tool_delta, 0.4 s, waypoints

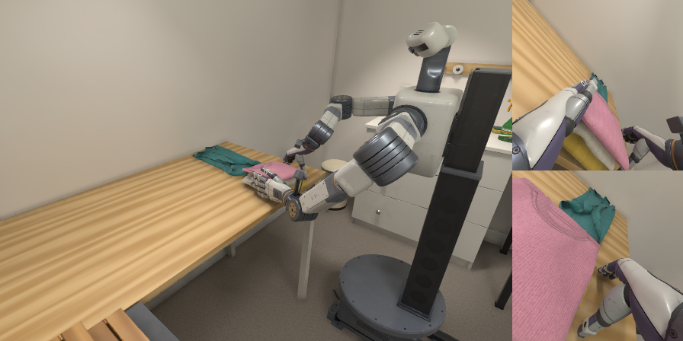R 162 513 1087, 0 100 0, -66 0 75, 96, tips 15 -12 123, 21 105 124, 4 106 125, -12 106 122, -28 104 102. L 92 458 938, 27 3 96, 96 -3 -27, 30, tips 55 -104 74, 27 -144 97, 4 -153 102, -16 -147 95, -40 -123 84. Base. Camera 1315, 0 42 91, 100 -1 0

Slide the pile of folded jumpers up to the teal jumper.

R500500500500500500500t500500500i503503499m500500500r500500500l500501500 L500497496499500499500t500500500i500501501m500500500r497506507l500500502 B500500500
